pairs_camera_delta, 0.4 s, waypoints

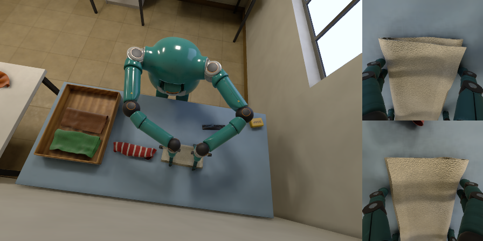R -62 216 1101, -10 37 93, 12 -92 38, 126, tips 0 -80 142, 12 81 143, -12 79 143. L 89 245 1106, -11 38 92, -14 91 -39, 126, tips 0 81 142, 12 -81 143, -12 -80 143. Base. Camera 1117, 10 -37 -92

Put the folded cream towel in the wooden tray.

R: position x=+0 y=-1 z=-2 rotation rx=-0.2 ry=-0.3 rz=-0.4 thumb thumb_x=+0 thumb_y=+4 thumb_z=+3 index index_x=+0 index_y=-9 index_z=+4 middle middle_x=+0 middle_y=-7 middle_z=+3 | L: position x=+0 y=-1 z=-3 rotation rx=+0.0 ry=+0.2 rz=-0.6 thumb thumb_x=+0 thumb_y=-6 thumb_z=+3 index index_x=+0 index_y=+8 index_z=+4 middle middle_x=+0 middle_y=+8 middle_z=+4 | base forward=+0 left=+0 turn_left=+0.0
